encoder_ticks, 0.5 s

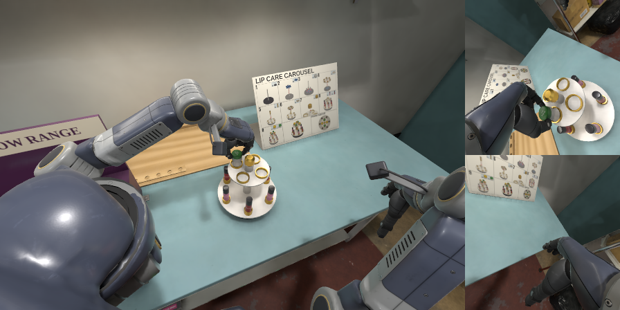R joints -32 44 19 113 -24 -115 -5, 479 -115 200, 0 0 -100, 100 0 0, 96, tips 15 -12 123, 21 106 124, 4 106 125, -13 107 122, -28 104 102. L joints 75 75 -70 117 74 -77 -2, 449 264 196, 10 15 -98, -82 57 0, 15, tips 15 -26 124, 15 -66 125, 6 -45 63, -10 -42 56, -22 -42 51. Torso joints 565. Base. Head 34 45. Camera 100 47 608, 58 39 -71, 56 -83 0
1685,2544,2270,3336,1780,737,1995,96,15,-12,123,21,106,124,4,106,125,-13,107,122,-28,104,102,2899,2899,1246,3374,2890,1172,2030,15,15,-26,124,15,-66,125,6,-45,63,-10,-42,56,-22,-42,51,565,0,0,2048,2433,2565

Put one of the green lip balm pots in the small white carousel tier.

1685,2544,2270,3336,1780,737,1995,96,15,-12,123,21,106,124,4,106,125,-13,107,122,-28,104,102,2909,2878,1226,3383,2870,1182,2024,0,16,-39,121,17,-53,122,6,-45,63,-11,-42,56,-21,-42,51,565,0,0,2048,2434,2565
